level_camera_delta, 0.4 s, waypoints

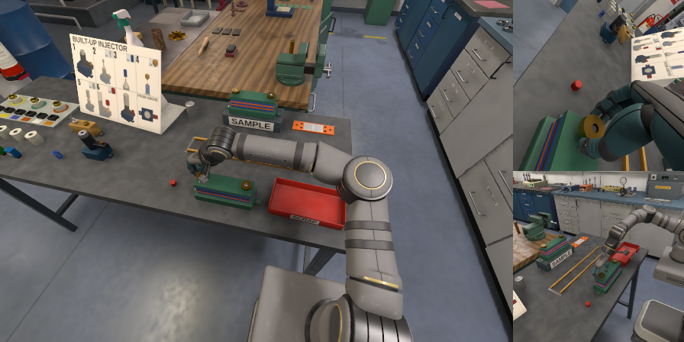R -174 551 411, 0 100 0, -84 0 55, 27, tips 13 20 104, 18 59 105, 4 60 105. Base. Head 13 52. Camera 647, 0 79 61, 100 0 0

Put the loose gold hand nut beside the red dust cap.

R499496500500485500485t501513497i499492498m500497499 B500500500 E501500
